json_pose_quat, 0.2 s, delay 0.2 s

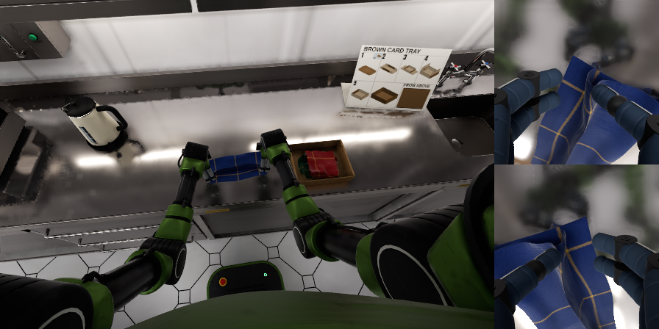R 564 -153 48, -17 12 -98, -97 17 18, 28, tips 0 -23 145, 12 22 146, -12 23 146. L 551 91 48, -15 -15 -98, 94 30 -19, 27, tips 0 22 145, 12 -21 146, -12 -22 146. Base. Camera 99 -10 928, 48 -7 -88, -15 -99 0
{"right": {"position": [0.564, -0.153, 0.048], "rotation": [0.026, 0.638, -0.763, -0.098], "gripper": 0.028, "thumb": [0.000, -0.023, 0.145], "index": [0.012, 0.022, 0.146], "middle": [-0.012, 0.023, 0.146]}, "left": {"position": [0.551, 0.091, 0.048], "rotation": [0.019, -0.583, -0.805, 0.104], "gripper": 0.027, "thumb": [0.000, 0.022, 0.145], "index": [0.012, -0.021, 0.146], "middle": [-0.012, -0.022, 0.146]}, "base": [0.000, 0.000, 0.000]}

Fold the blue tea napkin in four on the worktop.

{"right": {"position": [0.565, -0.165, 0.049], "rotation": [-0.030, 0.534, -0.830, -0.159], "gripper": 0.020, "thumb": [0.000, -0.018, 0.145], "index": [0.012, 0.018, 0.146], "middle": [-0.012, 0.019, 0.146]}, "left": {"position": [0.552, 0.103, 0.049], "rotation": [-0.042, -0.504, -0.847, 0.165], "gripper": 0.020, "thumb": [0.000, 0.018, 0.145], "index": [0.012, -0.017, 0.146], "middle": [-0.012, -0.019, 0.146]}}
